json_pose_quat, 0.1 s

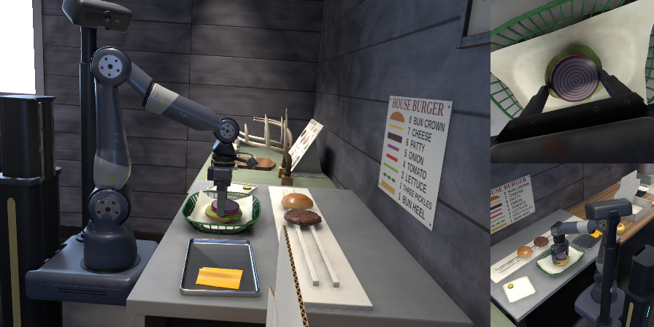R 362 65 36, 1 -1 -100, 2 -100 1, 100. Base. Camera 444 -1068 391, -2 98 -19, 100 3 6
{"arm": {"position": [0.362, 0.065, 0.036], "rotation": [0.004, 1.000, 0.009, 0.004], "gripper": 0.100}, "base": [0.000, 0.000, 0.000]}

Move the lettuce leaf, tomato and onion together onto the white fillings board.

{"arm": {"position": [0.362, 0.062, 0.036], "rotation": [0.005, 1.000, 0.010, 0.003], "gripper": 0.097}}
